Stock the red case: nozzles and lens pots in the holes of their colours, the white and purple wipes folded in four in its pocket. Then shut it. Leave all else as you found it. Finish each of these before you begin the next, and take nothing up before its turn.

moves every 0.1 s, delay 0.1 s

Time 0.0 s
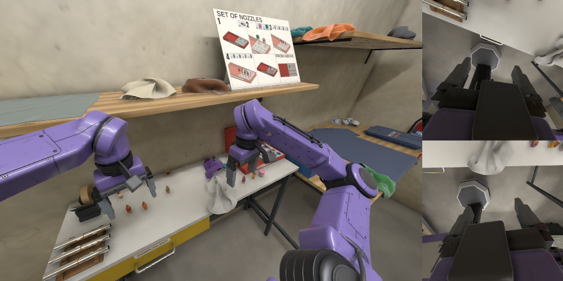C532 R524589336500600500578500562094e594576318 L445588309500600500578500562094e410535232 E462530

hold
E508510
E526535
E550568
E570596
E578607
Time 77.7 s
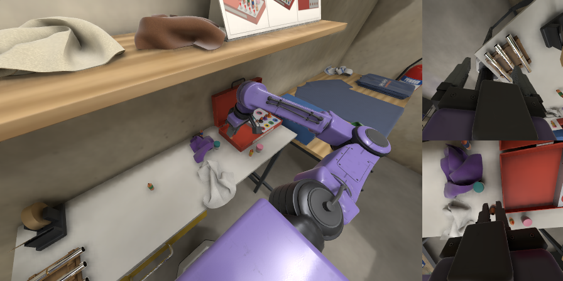C549 R522611359483597518576502565016e603577311 L382610221500600500520500598094e395585143 E462548

R555500535500506499500
R554500534500506500500e509502484
R554500534501507499500e505501490
R554500534501507499500e503500494
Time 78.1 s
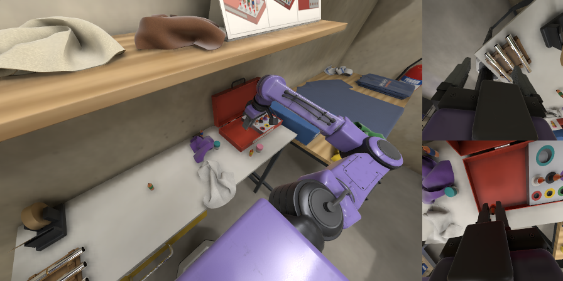C549 R541611372484597519580501559016e607579304 L382610221500600500520500598094e395585143 E462548

R554501534501506499500
R552504533500506500500
R540517526
R527529517500503500500
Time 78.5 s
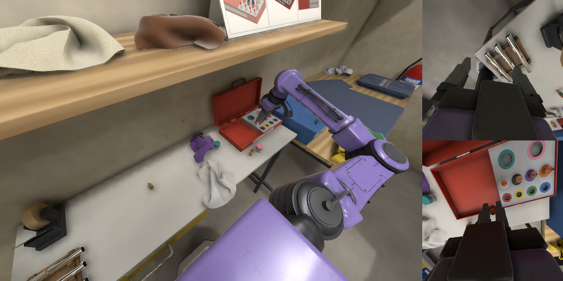C549 R560611384486597520585501553016e608579303 L382610221500600500520500598094e395585143 E462548

R512533508
R505527503
R500516500
hold
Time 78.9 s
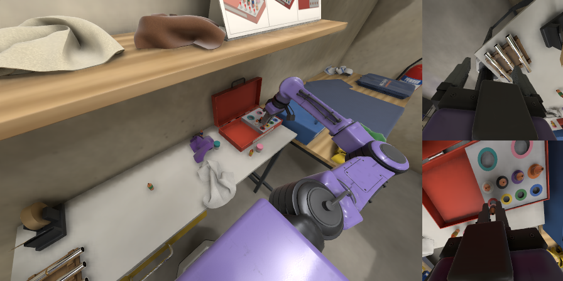C549 R567621388487597520586501551016e608580302 L382610221500600500520500598094e395585143 E462548

hold
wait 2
R499500501
R498501502
R497503502
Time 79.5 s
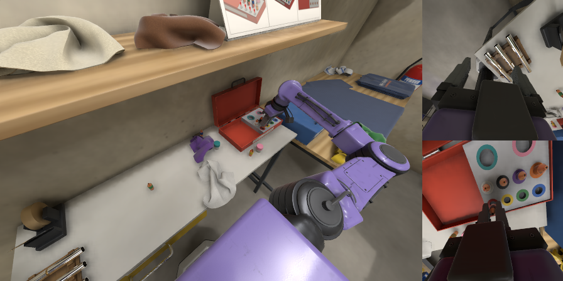C549 R566623388487597521586501551016e609580301 L382610221500600500520500598094e395585143 E462548

R498503501
R499503500
R500502500
R500503500
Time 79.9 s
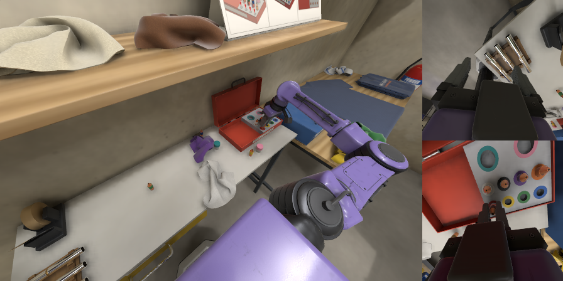C549 R566624389487597521586501551016e608580302 L382610221500600500520500598094e395585143 E462548

R500504500
R500506500
R500506500
R500506500
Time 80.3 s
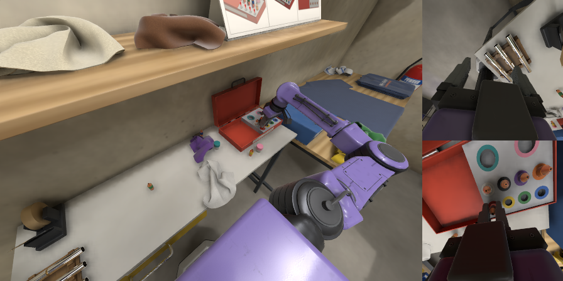C549 R566625389487597521586501551016e608580302 L382610221500600500520500598094e395585143 E462548

R500505500
R500505499
R500506499
hold
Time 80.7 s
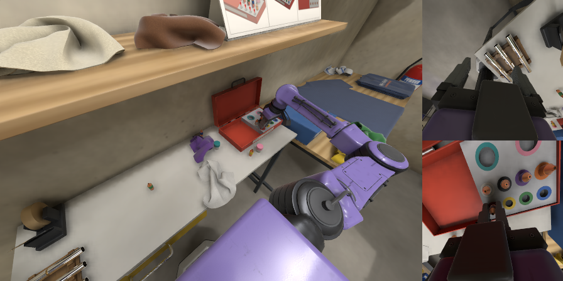C549 R566628389487597521586501551016e608581302 L382610221500600500520500598094e395585143 E462548

R500503500
hold
hold
R500501500500500500500
R500500500500500500515
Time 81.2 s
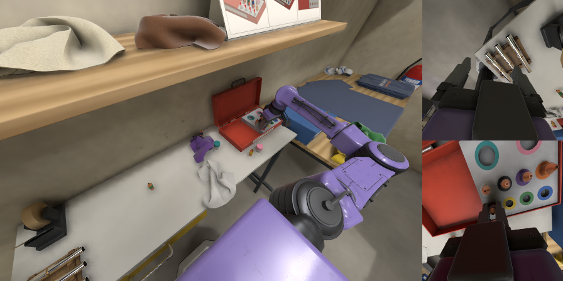C549 R566628389487597521586501551016e609581302 L382610221500600500520500598094e395585144 E462548

R500500500500500500508
hold
R500499500
hold
R500495500
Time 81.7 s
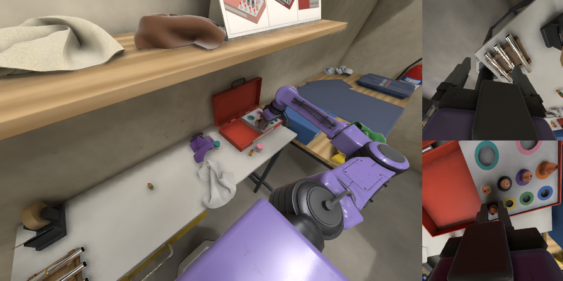C549 R566628389487597521586501551024e609581301 L382610221500600500520500598094e395585143 E462548

R500491500
R500483500
R499477500
R499470500
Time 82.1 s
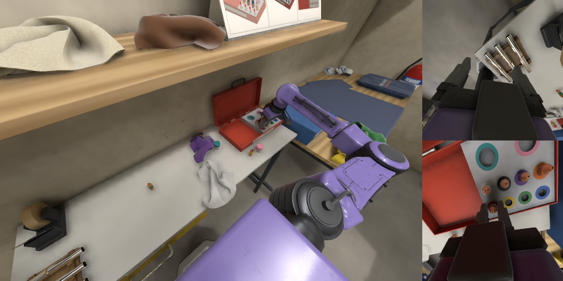C549 R566625389487597521586501551024e609580301 L382610221500600500520500598094e395585143 E462548

R500468500
R501476500
R500488500
hold
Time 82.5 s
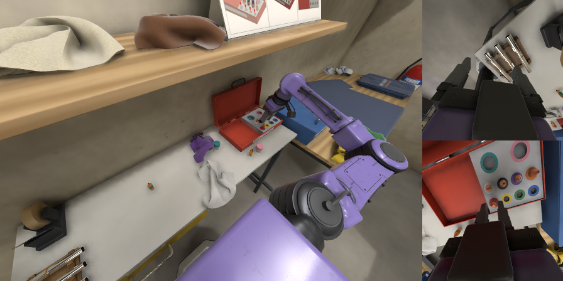C549 R566615389487597521586501551024e608579303 L382610221500600500520500598094e395585143 E462548

hold
hold
R496500490500500499503
R491499479499500499508
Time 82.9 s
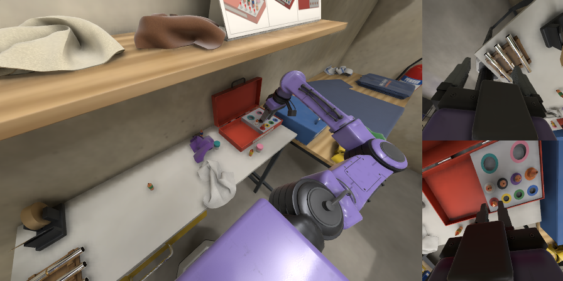C549 R566614389487597521586501551024e608579303 L382610221500600500520500598094e395585143 E462548

R485499465498499498500
R481499456497499498504
R478500451496499498500
R476502449496499498500
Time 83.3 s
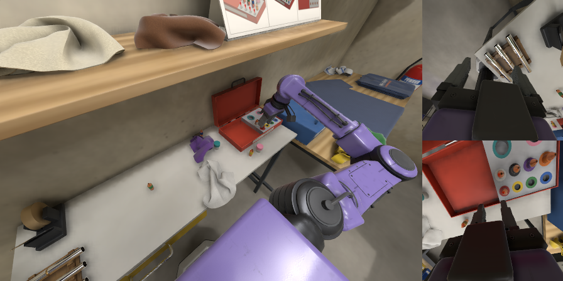C549 R560614376489598519586499552036e610580298 L382610221500600500520500598094e395585143 E462548

R474505450496498498500
R473508452
R474510456497499499500
R476510460
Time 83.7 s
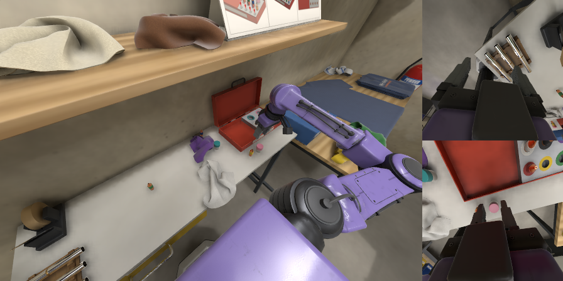C549 R552616359491598516585499553036e613580292 L382610221500600500520500598094e395585143 E462548

R481508468497499499500
R486506477
R492504488
R497502495
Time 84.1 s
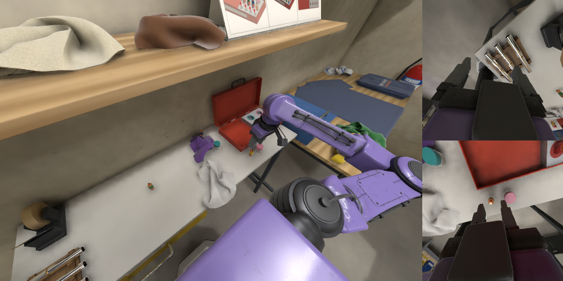C549 R545619348492599514584499554036e614580289 L382610221500600500520500598094e395585143 E462548

hold
hold
hold
R499505500500500500503
R499511501500500501497
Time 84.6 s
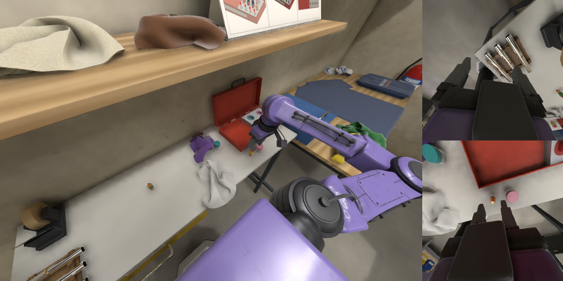C549 R545619348492599513584500554036e614580289 L382610221500600500520500598094e395585143 E462548

R498519501
R499523502
R499525501
R499523501500499500497e500508498
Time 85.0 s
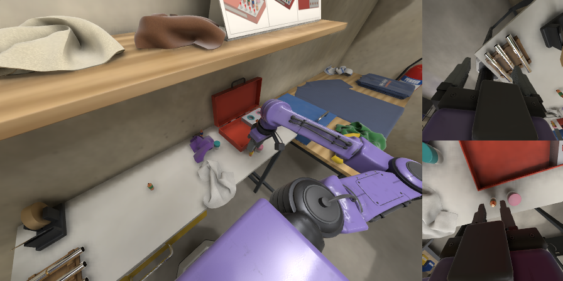C549 R544624348491599513584500554033e614580288 L382610221500600500520500598094e395585143 E462548

R499518500500499500507e500505499
R500512500e500503499
R500507500e500500500
Re500503499
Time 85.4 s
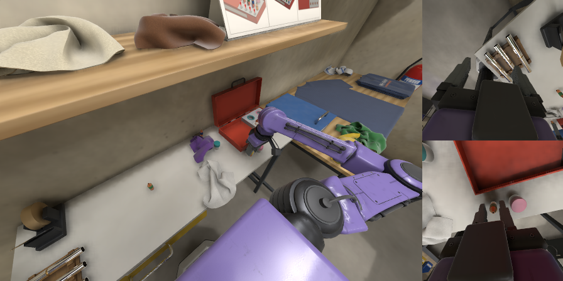C549 R544631348491599513584500554030e614582288 L382610221500600500520500598094e395585143 E462548

hold
R500500500
hold
R500500500500500500470
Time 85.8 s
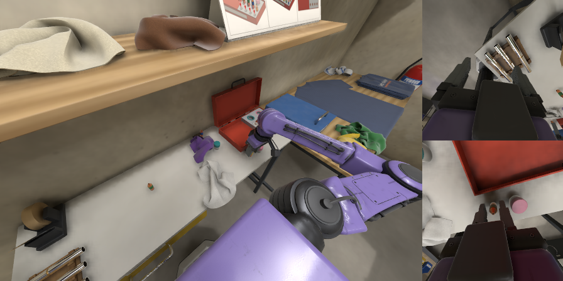C549 R544633348491599513584500554030e613583288 L382610221500600500520500598094e395585143 E462548

hold
hold
hold
hold
hold
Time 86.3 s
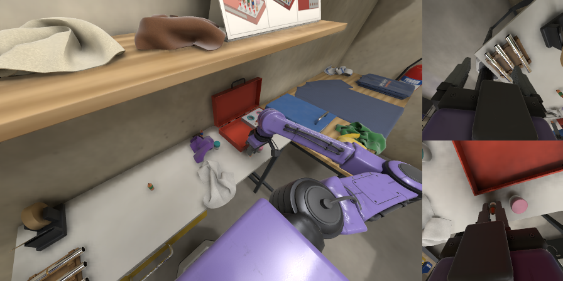C549 R544633348491599513584500554016e613583288 L382610221500600500520500598094e395585143 E462548

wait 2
R501488498
R503476497
R506460496
R510452499
R517456513500501500500
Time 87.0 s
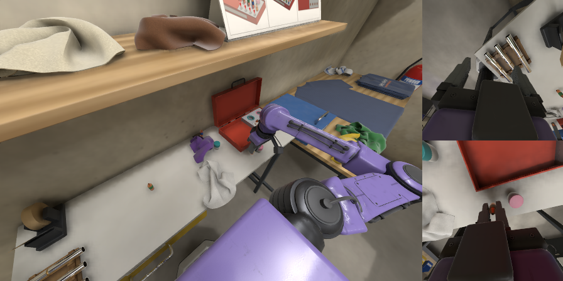C549 R545626347491599513584500554016e614582287 L382610221500600500520500598094e395585143 E462548

R523467529
R528482543
R529492550500501500500
R530497552
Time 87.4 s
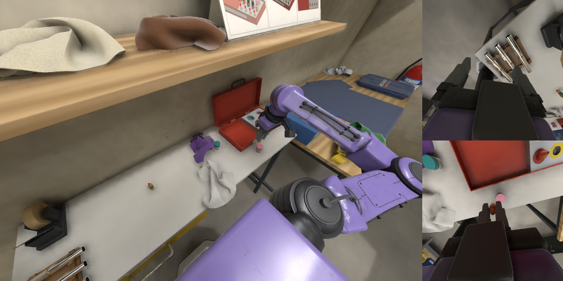C549 R552613356491599513584501554016e613580290 L382610221500600500520500598094e395585143 E462548

R530498552501502499500
R530498552501502499500
R530498552
R530500552
